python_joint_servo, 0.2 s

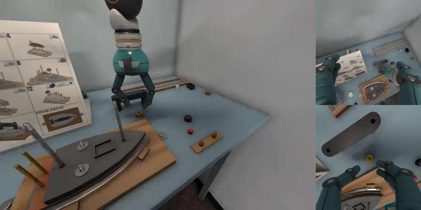R joints 120 23 -119 80 -57 53 -19, 483 15 61, 1 1 -100, -13 -99 -1, 36, tips 0 -27 146, 12 26 147, -12 26 146. L joints 116 69 -68 99 -88 89 -32, 538 182 403, 50 -6 -86, -1 -100 6, 126, tips 0 75 145, 12 -74 147, -12 -74 147. Torso joints 472. Base. Head -8 32. Camera 196 -13 226, 84 -12 -53, -14 -99 0
right.servo_j([2.087, 0.404, -2.074, 1.389, -0.993, 0.924, -0.338])
right.gripper.move(0.036)
right.move_thumb(0.000, -0.027, 0.146)
right.move_index(0.012, 0.026, 0.147)
right.move_middle(-0.012, 0.026, 0.146)
left.servo_j([2.020, 1.201, -1.181, 1.722, -1.536, 1.546, -0.563])
left.gripper.move(0.126)
left.move_thumb(0.000, 0.075, 0.145)
left.move_index(0.012, -0.074, 0.147)
left.move_middle(-0.012, -0.074, 0.147)
torso.move(0.472)
base.move(0.000, 0.000, 0.000)
head.move(-0.140, 0.557)

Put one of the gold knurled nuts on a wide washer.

right.servo_j([2.088, 0.405, -2.075, 1.396, -0.994, 0.921, -0.332])
head.move(-0.141, 0.556)
